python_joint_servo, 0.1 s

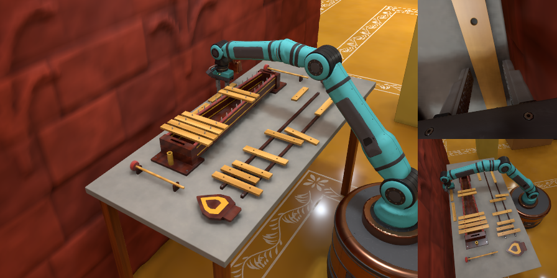R joints 37 38 64 0 77 84, 825 -568 775, 0 0 -100, 86 -50 0, 40. Base. Camera 644 1367 1800, 11 -82 -56, -99 -10 -5
arm.servo_j([0.640, 0.666, 1.123, 0.002, 1.345, 1.458])
arm.gripper.move(0.040)
base.move(0.000, 0.000, 0.000)

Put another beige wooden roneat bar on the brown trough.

arm.servo_j([0.640, 0.667, 1.121, 0.002, 1.347, 1.458])
arm.gripper.move(0.000)
